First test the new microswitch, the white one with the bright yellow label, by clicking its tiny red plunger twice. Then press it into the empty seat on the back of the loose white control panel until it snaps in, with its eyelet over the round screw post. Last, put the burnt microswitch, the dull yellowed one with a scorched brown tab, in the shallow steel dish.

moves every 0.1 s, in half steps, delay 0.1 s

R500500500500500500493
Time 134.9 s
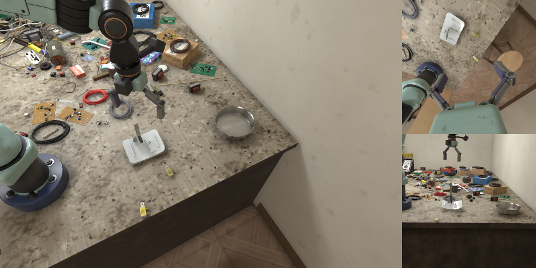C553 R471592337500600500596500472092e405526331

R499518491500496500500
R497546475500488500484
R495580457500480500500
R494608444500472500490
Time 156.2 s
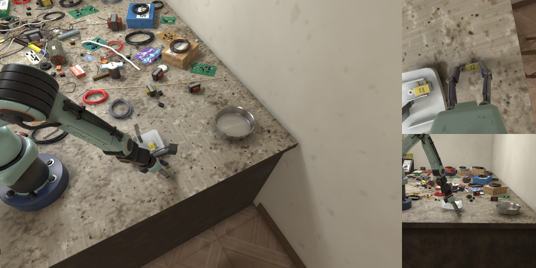C553 R482662340541588523549500413042e443556311

R558428550
R580440571
R594456585
R604472598e530532555
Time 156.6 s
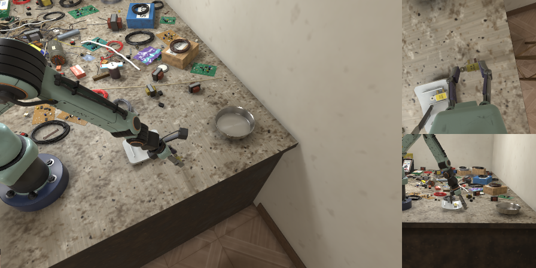C553 R490653347541588523549500413042e440550316

R609480602
R611484603
R611486603
R611488603
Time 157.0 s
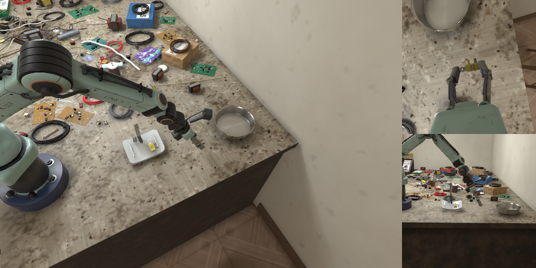C553 R506650362541588523549500413042e445555324

R609492602
R606502597
R597512589
R578518571
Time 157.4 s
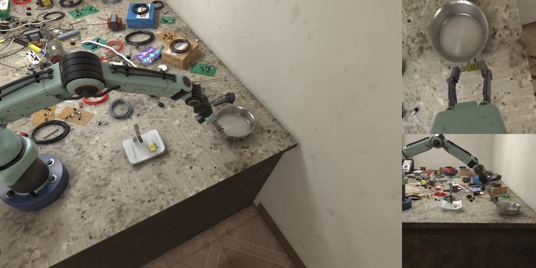C553 R523649377540589523549501413042e450567336

R555520553
R533514532
hold
hold
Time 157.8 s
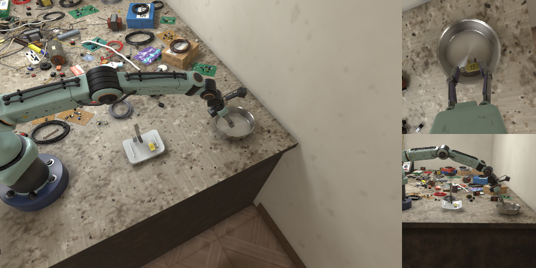C553 R531651385541588523548500413042e453583347

hold
hold
hold
R500518500
R500536500
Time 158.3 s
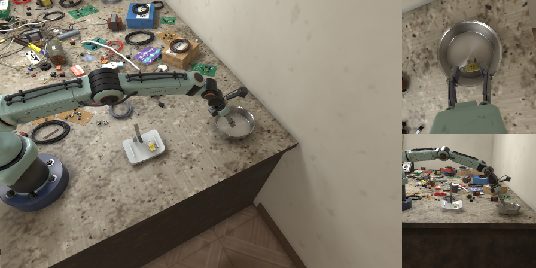C553 R531652385541588523549500413042e453585348

R500546500
R500546500
R500536500
R500526500
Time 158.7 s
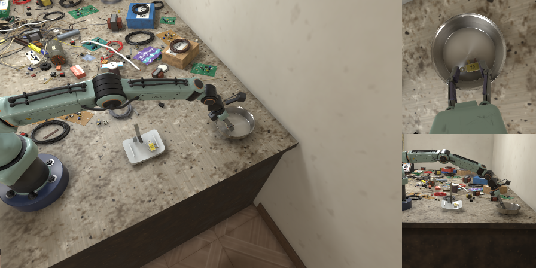C553 R531658385541588523549500413042e453589348

hold
hold
hold
hold
R500500500500500500512
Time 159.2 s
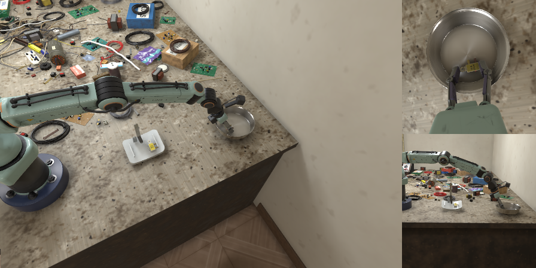C553 R532660385541588523549500413042e453591349

hold
hold
hold
hold
hold
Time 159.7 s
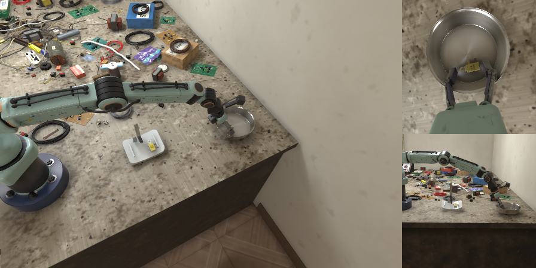C553 R531660385541588523549500413054e453591349

R498488499500500500504
R496466499
R487436495500500500509
R473410487
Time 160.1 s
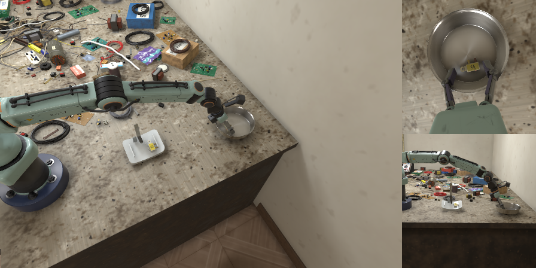C553 R531659385541588523549500413058e453590348

R456392481500500500511
R441386475e470362450
R439394474500500500506e463376451
R444414478e465402458
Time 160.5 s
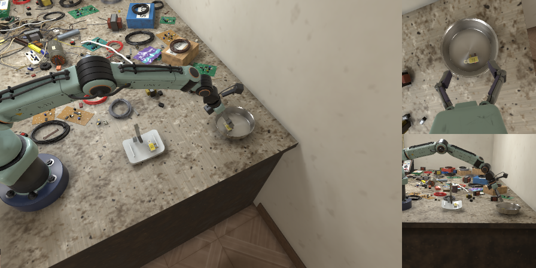C553 R526645383541588523548500413076e451573343

R459438484
hold
hold
hold
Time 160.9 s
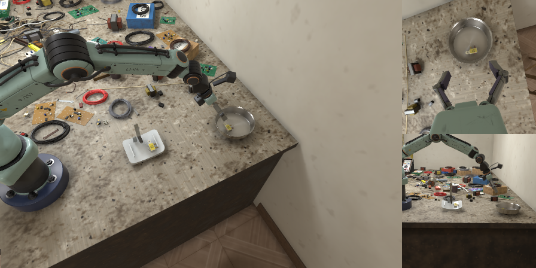C553 R519633380541588523548500413080e446560338

hold
hold
hold
hold
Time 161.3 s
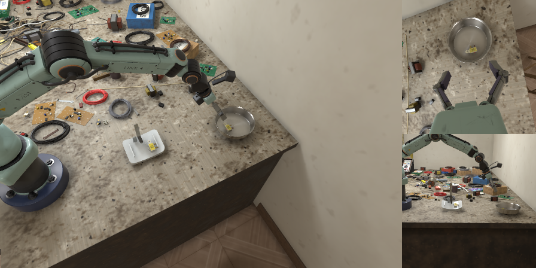C553 R519633380541588523548500413080e446559338

hold
hold
hold
hold
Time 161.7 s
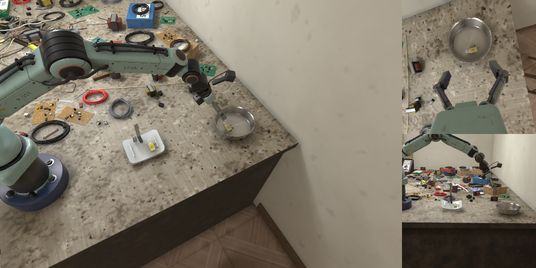C553 R519633380541588523549500413080e446559338

done
